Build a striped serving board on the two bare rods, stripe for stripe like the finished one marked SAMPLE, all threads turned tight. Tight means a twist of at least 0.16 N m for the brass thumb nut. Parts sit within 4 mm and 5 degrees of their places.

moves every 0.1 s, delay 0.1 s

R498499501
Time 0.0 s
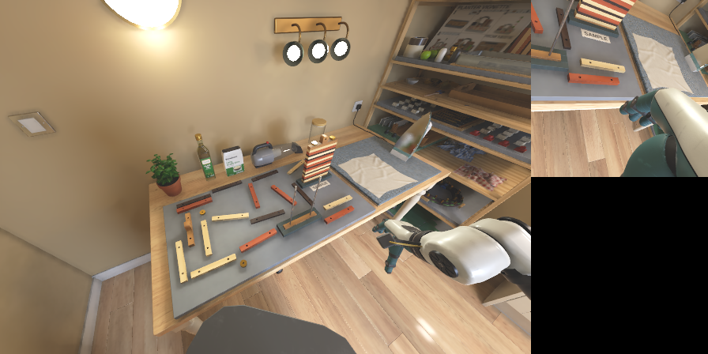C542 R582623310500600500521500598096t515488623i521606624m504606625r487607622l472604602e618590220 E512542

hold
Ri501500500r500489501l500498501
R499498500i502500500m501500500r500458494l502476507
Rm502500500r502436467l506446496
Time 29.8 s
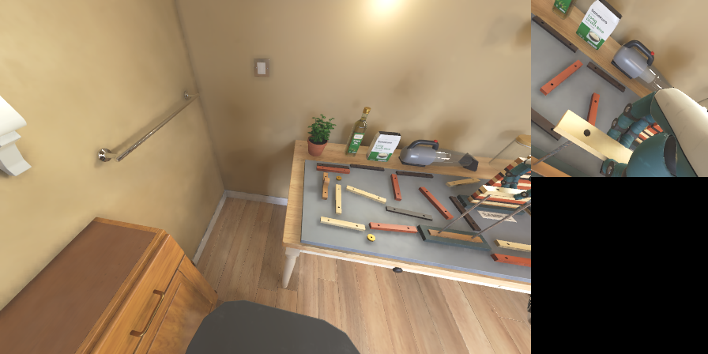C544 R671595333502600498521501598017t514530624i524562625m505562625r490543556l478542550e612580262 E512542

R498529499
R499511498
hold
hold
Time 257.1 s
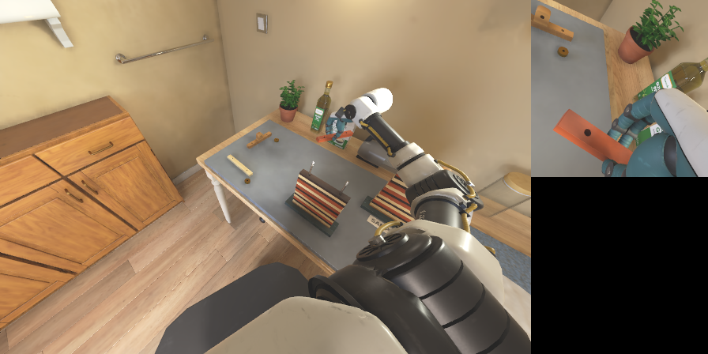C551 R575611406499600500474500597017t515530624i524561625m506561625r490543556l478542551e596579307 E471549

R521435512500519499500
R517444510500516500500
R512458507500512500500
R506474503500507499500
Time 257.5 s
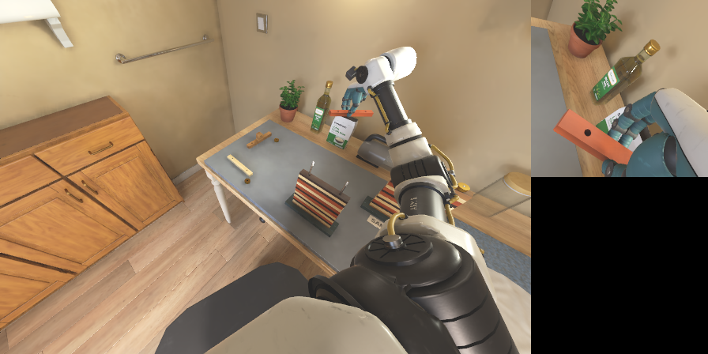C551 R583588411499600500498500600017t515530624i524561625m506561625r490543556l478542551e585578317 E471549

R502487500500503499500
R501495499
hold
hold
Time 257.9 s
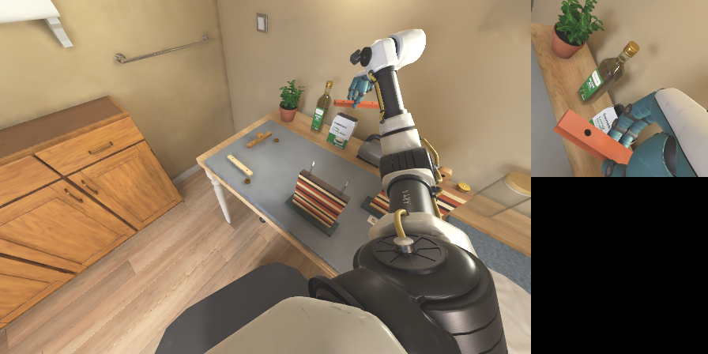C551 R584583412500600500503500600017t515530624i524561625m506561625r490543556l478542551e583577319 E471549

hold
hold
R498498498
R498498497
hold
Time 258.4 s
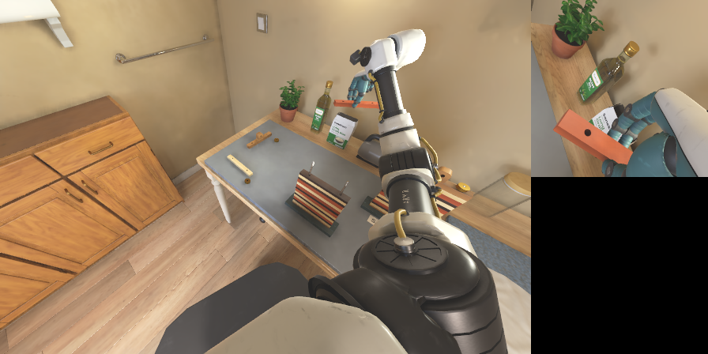C551 R584584412500600500503500600017t515530624i524561625m506561625r490543556l478542551e583577319 E471549

hold
hold
hold
B501504497
B504510492
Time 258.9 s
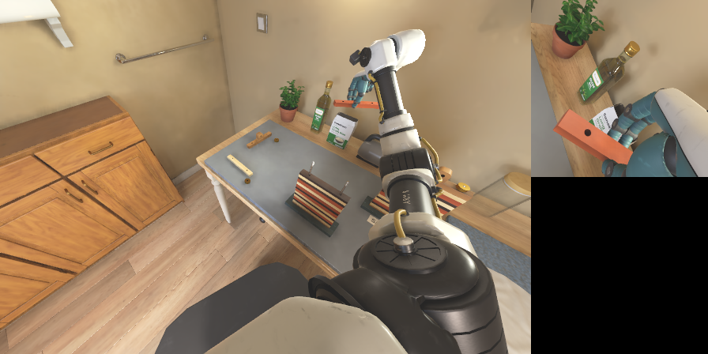C551 R584584412500600500503500600017t515530624i524561625m506561625r490543556l478542551e582577319 E471549

B507518486
B509525481
B511533475
B514539470
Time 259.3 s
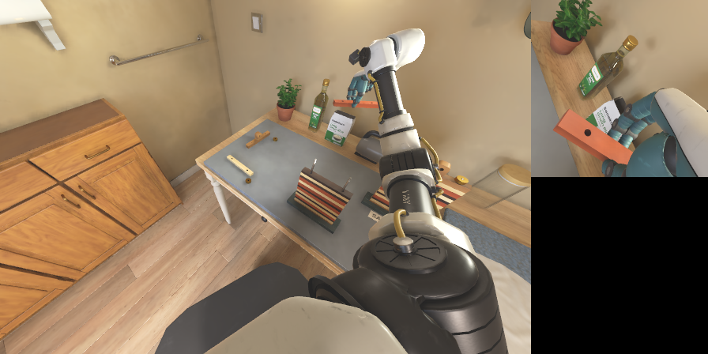C551 R583584412500600500503500600017t515530624i524561625m506561625r490543556l478542551e582577319 E471549

B517545465
B520550461
B522555457
B523559453
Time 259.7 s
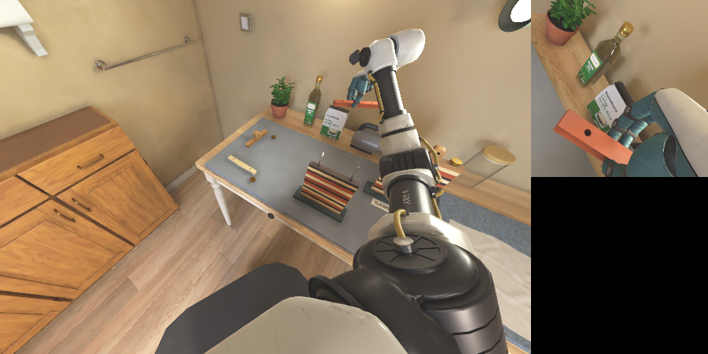C551 R583583412500600500503500600017t515530624i524561625m506561625r490543556l478542551e582577319 E471549

B524563450
B526567448
B527568447
B528568446
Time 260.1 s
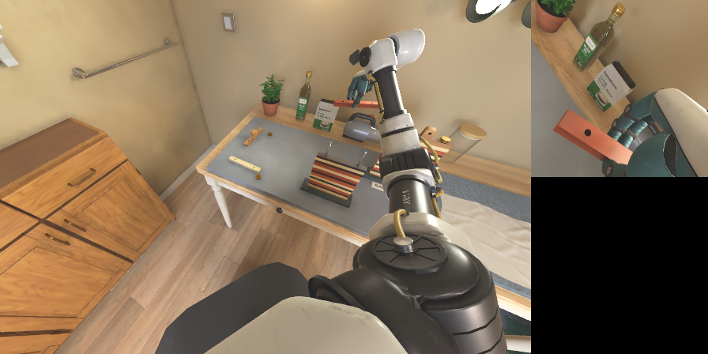C550 R583583412500600500503500600017t515530624i524561625m506561625r490543556l478542551e583577320 E471549

B528569446
B527569446
B527568447
Rt500519494m499488494 B526566448
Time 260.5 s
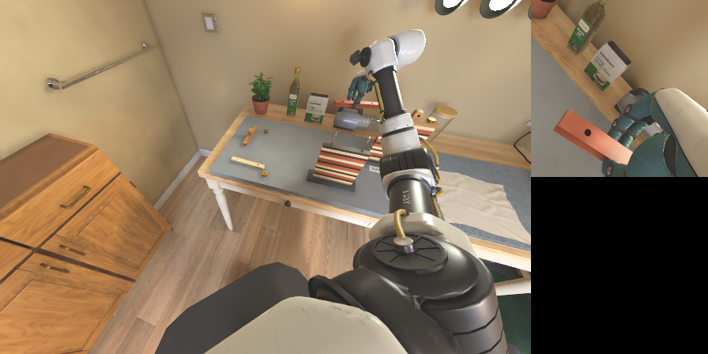C551 R584584412500600500503500600017t515530624i524561625m506561625r490543556l478542551e583577320 E471549

B524562452
B523558454
B521554457
B519550461
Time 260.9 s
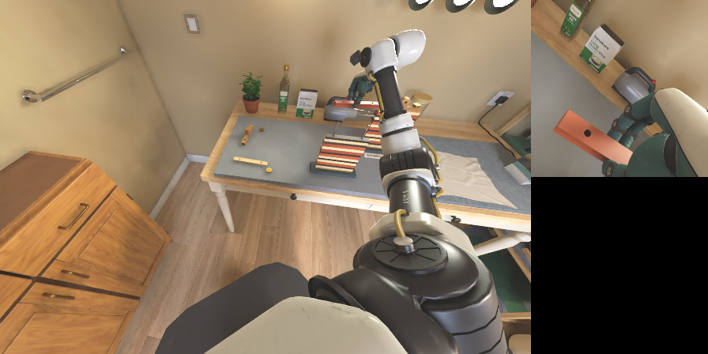C550 R584584412500600500503500600017t515529624i524561625m506561625r490543556l478542551e583577320 E471549

B516544466
B514538470
B512531476
B509524481
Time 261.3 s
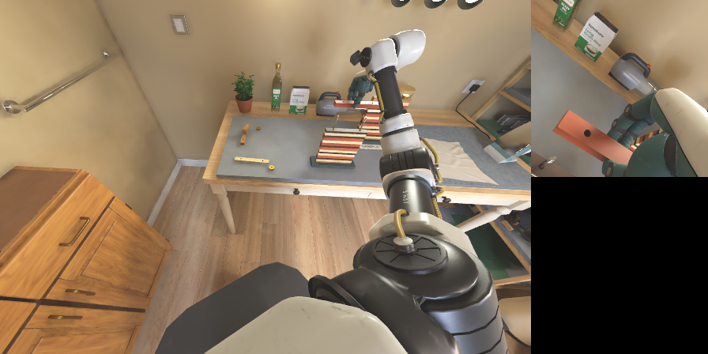C550 R584583412500600500503500600017t515529624i524561625m506561625r490543556l478542551e584577320 E471549

B506516487
B503509493
hold
hold
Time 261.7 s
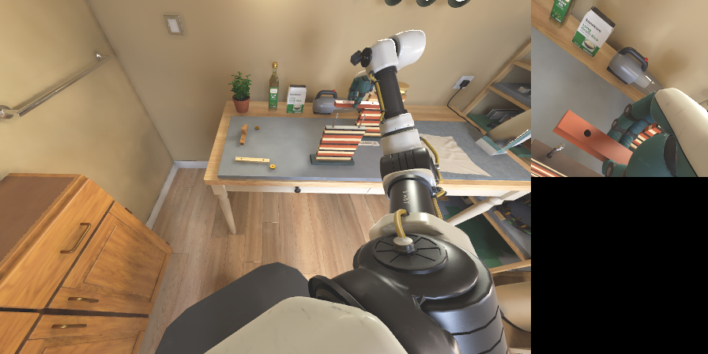C551 R584584412500600500503500600017t515529624i524561625m506561625r490543556l478542551e584577319 E471549

hold
hold
hold
hold
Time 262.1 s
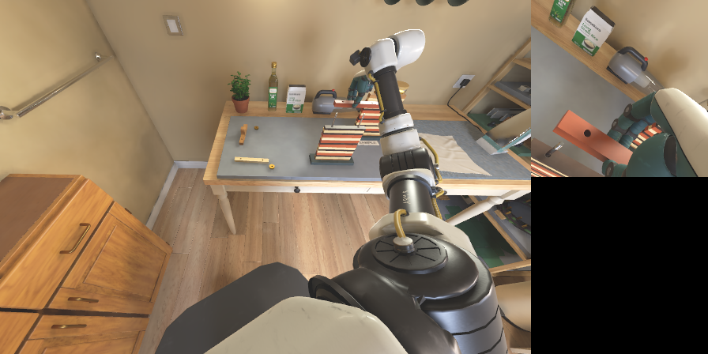C551 R584584412500600500503500600017t515529624i524561625m506561625r490543556l478542551e583577319 E471549

hold
hold
R495505495500499500500
R491511492501498500500
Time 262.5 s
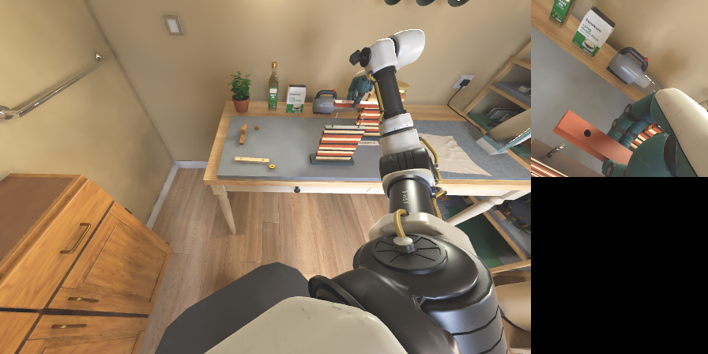C551 R583584412500600500502500600017t515529624i524561625m506561625r490543556l478542551e583577319 E471549

R491514492
R497510495500499500500
R499508498
R499506499
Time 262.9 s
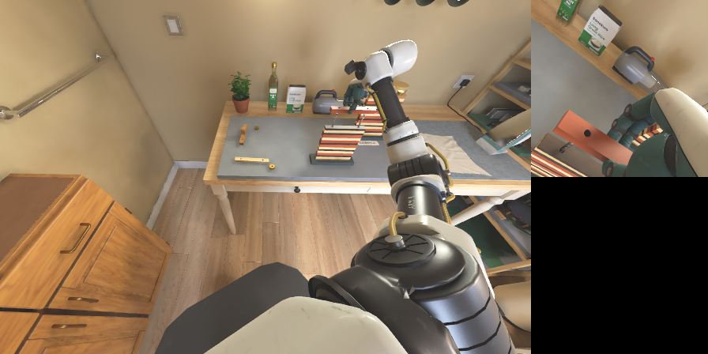C551 R581589410500600500501500600017t515529624i524561625m506561625r490543556l478542551e588579315 E471549

R499506499
R499504498
R500502498
hold
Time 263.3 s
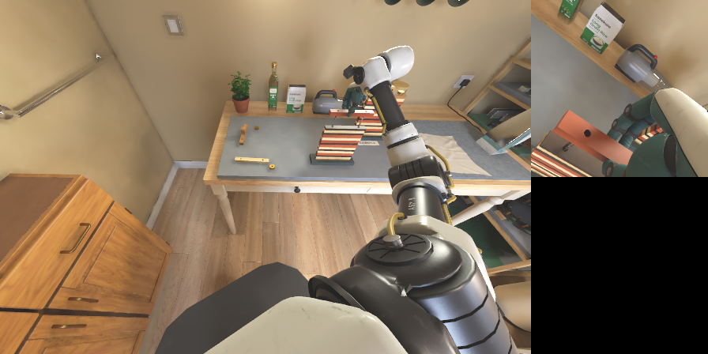C551 R581592410500600500501500600017t515529624i524561625m506561625r490543556l478542551e589579314 E471549

hold
hold
R499498500499500500500
R499502501497500500500
R498518501
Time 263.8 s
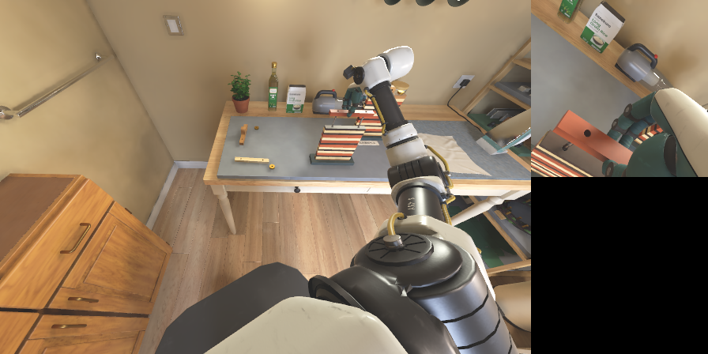C551 R581592411500600499501501600017t515529624i524561625m506561625r490543556l478542551e586580315 E471549

R499534499
R500536497502500499500
R500525496504500500500t501515496i498493498m500491496
R499512496t500505499i499498499m500497499
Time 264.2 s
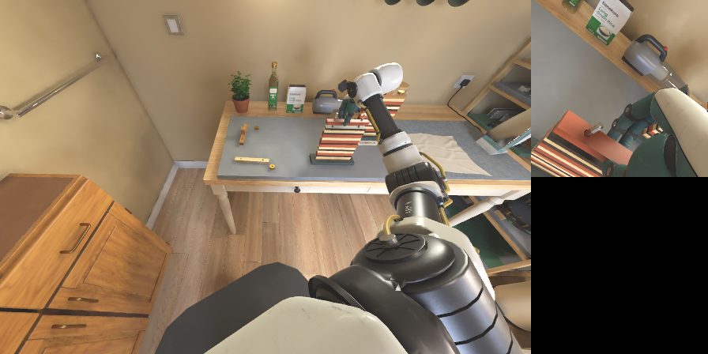C551 R581605411500600499501501600017t515529624i524561625m506561625r490543556l478542551e590583310 E471549

Rt500499500i500501500m500501500
Rt500497500i501503500m500503500
Rt500495500i501505500m500505500
Rt500494500i500508500m500509500r500498504l500498503
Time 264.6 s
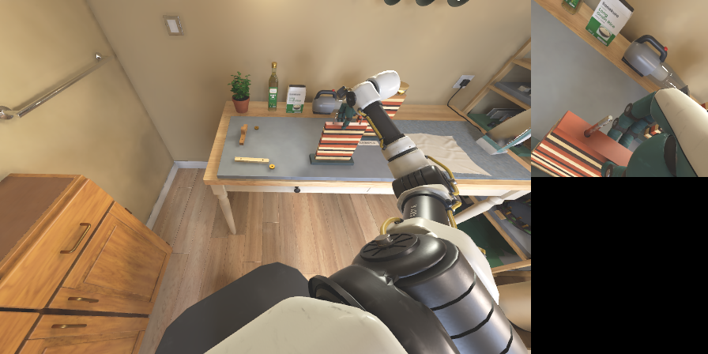C551 R581606410500600501501499600023t515525624i524564625m506564625r490543556l478542551e592583309 E471549

Rt500497500m500507500r500499504l501497505
Rr500498507l500499503
Rt500501500r500500504l501499505
Rr500500503
